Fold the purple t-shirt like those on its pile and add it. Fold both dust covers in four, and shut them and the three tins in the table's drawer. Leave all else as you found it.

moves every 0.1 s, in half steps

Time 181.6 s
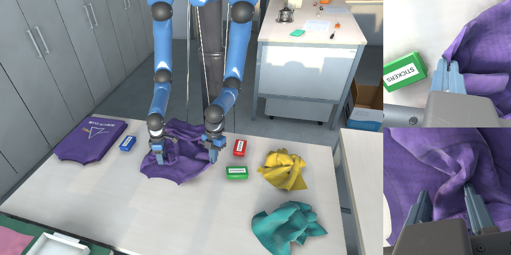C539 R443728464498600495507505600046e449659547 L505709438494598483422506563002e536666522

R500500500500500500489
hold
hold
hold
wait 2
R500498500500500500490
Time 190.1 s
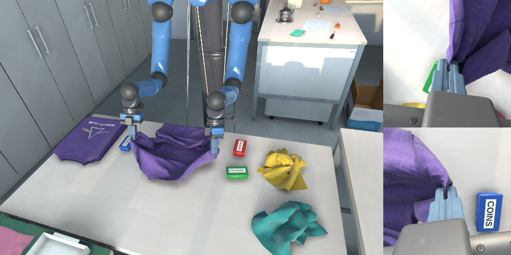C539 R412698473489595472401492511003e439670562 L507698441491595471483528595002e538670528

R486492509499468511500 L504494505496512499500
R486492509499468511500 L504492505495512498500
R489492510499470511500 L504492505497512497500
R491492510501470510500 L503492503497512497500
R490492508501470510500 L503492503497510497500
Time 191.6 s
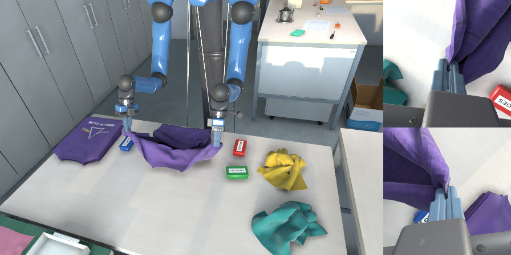C539 R405692481486592464429466439003e438673569 L510692445488592463512539592002e541674534

R496492508501480508500 L505492507497506499500
R496492508499480509500 L505492507496506499500
R496492508499480509500 L505492507495508498500
R499494509501482508500 L506492506497506497500
R499494509501482508500 L506492504497506499500
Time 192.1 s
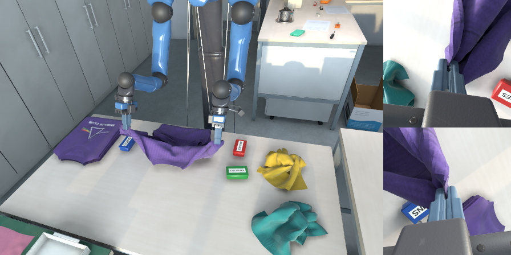C539 R405690483486591461445460427003e438674571 L511690447487591461518541589002e542675536

R499494509501482508500 L504494505497506499500
R498494507501484508500 L504494505497506499500
R498492507500486506500 L504494505497506499500
R498494507500486506500 L505494507497504499500
R498494507500486506500 L503494508497504499500
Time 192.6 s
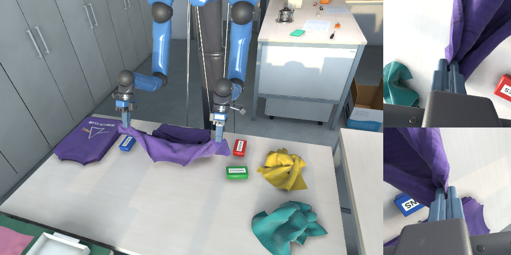C539 R404688485486590460460458419003e439675573 L512688448486590459523543587002e543676538

R500494506500488506500 L502494506497504499500
R499496504499488504500 L503496503497504499500
R499498503
L501498502
hold
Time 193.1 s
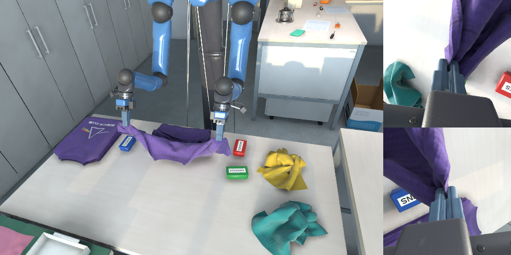C539 R404688486486590458467456416003e438676574 L513688449486590458526544586002e543676539

hold
hold
hold
hold
hold
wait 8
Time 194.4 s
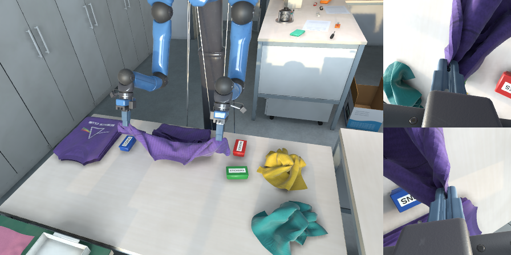C539 R404688486486590458467456416003e439676574 L513688449486590458526544586002e543676539

R503488508497498503500 L504488505498502501500
R503476516495498504500 L510476511494502502500
R503468522493498505500 L515470518490502501500
R505464526491498505500 L516466522490502501500
R506462530489498506500 L519462523488502502500
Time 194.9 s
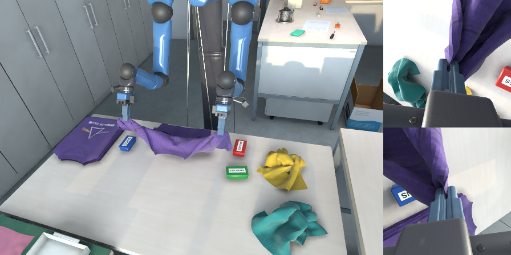C539 R405681490484587453470451418003e440677577 L515681452484587453526550583002e545677542

R507462532487498506500 L519462525488502502500
R507462533487498506500 L521464531488502502500
R509464537487498506500 L520462533487502505500
R509466539489498504500 L520464533489502504500
R509468539489500504500 L520468533489502504500
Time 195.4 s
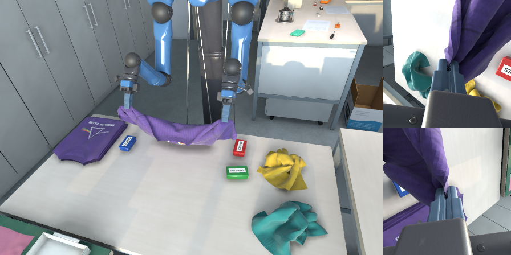C539 R407671500480580443474440424003e442680586 L521671461480580444526560576002e548680549

R508472535491500503500 L518474534489500504500
R509476533491500503500 L516478533490500501500
R510480528492500503500 L514480527492500501500
R509486525494500502500 L510484522494500502500
R503492514 L506492513
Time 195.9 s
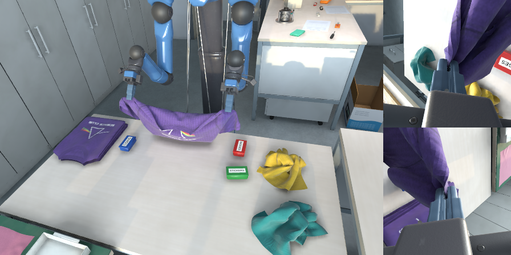C539 R410665509478575437476434429003e445682593 L525665469478575437525567570002e551682557

hold
hold
hold
hold
hold
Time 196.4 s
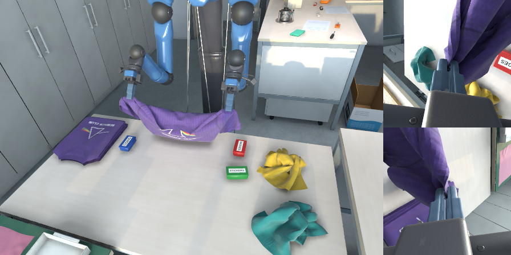C539 R410665509478575437476433429003e445682593 L525665469478575437525567570002e551682557

B493500500
B482500500
R502498506498500501500 B469500500
B459500500
B450500500
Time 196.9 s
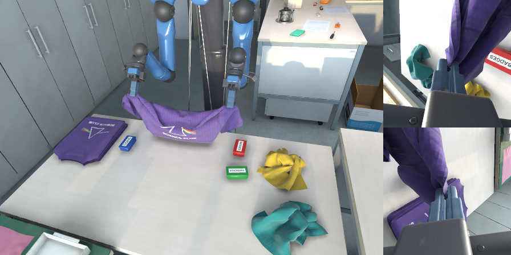C539 R412666517478575437476434429003e449682605 L528666477478575437525566571002e555682568

B443500500
B438500500
B437500499
B438500499
R500498500 B441500500
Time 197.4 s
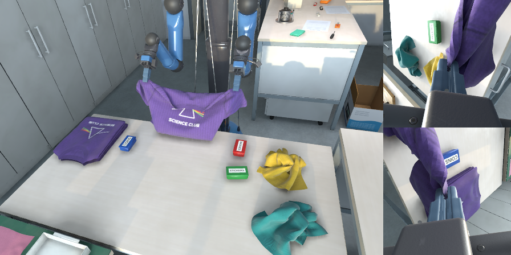C539 R425665553478574437476433430003e461682637 L540665513478574437525567570002e566682600

B446500500
B453500500
L499502496 B462500500
B472500500
B484500500
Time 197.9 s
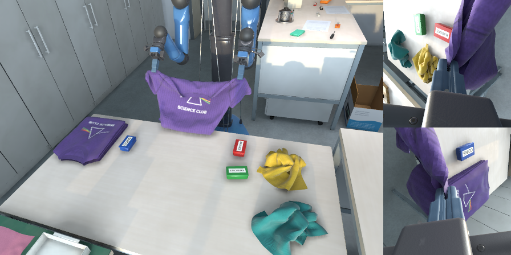C539 R433664577478574436476433430003e469682660 L549664537478574437525567570002e574682624

hold
hold
hold
hold
hold
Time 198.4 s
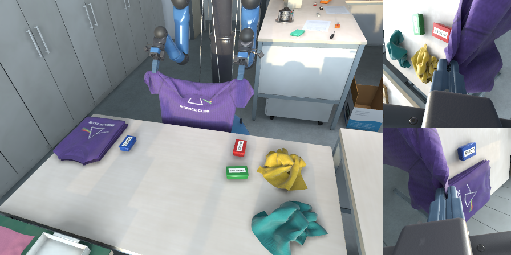C539 R433665576478575437476433429003e469682661 L548665536478575437525566570002e574682624

hold
hold
hold
hold
hold
